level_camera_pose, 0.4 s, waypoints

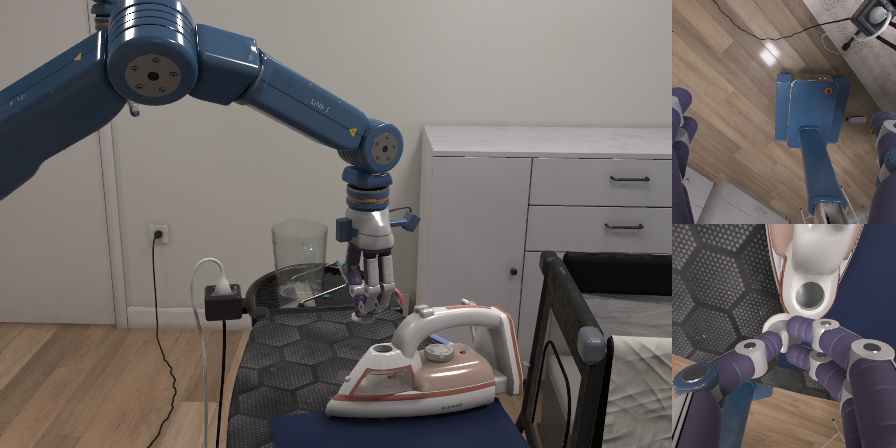R 43 434 1008, -1 100 1, 47 2 -88, 2, tips 0 -10 145, 12 10 147, -12 8 147. L -451 231 1555, 0 100 0, 68 0 -73, 126, tips 0 75 145, 12 -74 147, -12 -74 147. Camera 1472, 0 30 95, 100 -1 0
R511609502499600501547502412002t500500500i500500500m500500500 L387558639500600500568500427126t500500500i500500500m500500500

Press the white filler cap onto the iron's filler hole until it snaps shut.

R515608497499600500538500407000t500510495i500493497m500492496
